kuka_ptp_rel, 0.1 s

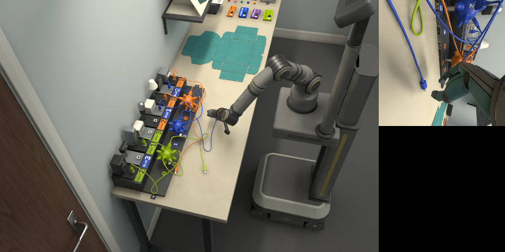R joints -49 41 -11 104 -64 57 77, 467 131 49, -5 -70 -71, 100 -7 0, 13, tips 13 21 104, 13 58 105, 5 36 62. Torso joints 573. Base. Camera 156 1371 1491, 22 -60 -77, -96 -27 -7

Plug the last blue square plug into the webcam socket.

PTP_REL {A1 0.05, A2 1.02, A3 0.05, A4 0.39, A5 -0.55, A6 -1.45, A7 1.23}
GRIP(13.8)
